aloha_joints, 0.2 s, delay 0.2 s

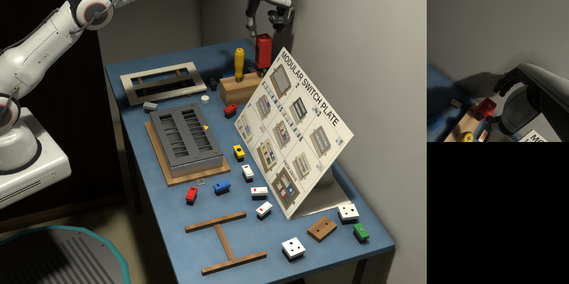R joints 10 48 43 -15 60 -16, 887 -123 258, 0 3 -100, 98 -18 0, 66, tips 22 23 177, 34 110 178, 9 110 178, -14 57 94, -30 55 85. Torso joints 496. Base. Camera -160 -1231 1155, 45 59 -67, 79 -61 -1
[0.182, 0.845, 0.752, -0.257, 1.055, -0.283, 0.49, 0.022, 0.023, 0.177, 0.034, 0.110, 0.178, 0.009, 0.110, 0.178, -0.014, 0.057, 0.094, -0.030, 0.055, 0.085, 0.496, 0.000, 0.000, 0.000]

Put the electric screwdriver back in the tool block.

[0.181, 0.805, 0.819, -0.247, 1.024, -0.274, 0.49, 0.022, 0.023, 0.177, 0.033, 0.111, 0.178, 0.008, 0.110, 0.178, -0.014, 0.057, 0.094, -0.030, 0.055, 0.085, 0.496, 0.000, 0.000, 0.000]
